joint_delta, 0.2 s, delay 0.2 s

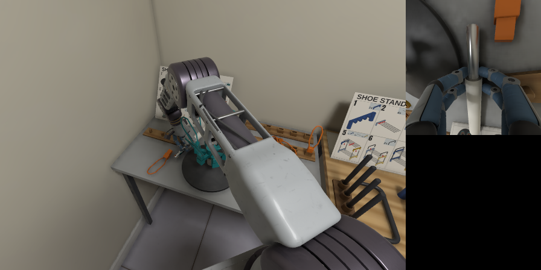R joints -6 76 59 -13 57 -20, 905 25 -20, -19 -21 -96, 79 55 -27, 15, tips 19 -14 147, 18 16 147, -18 23 147, -18 -22 146. Torso joints 483. Base. Head -19 44. Camera 252 163 698, 68 -23 -69, -32 -95 0

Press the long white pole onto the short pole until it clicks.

R500499502499497502485t500537474i500450462m500449466r500550466 B500500500
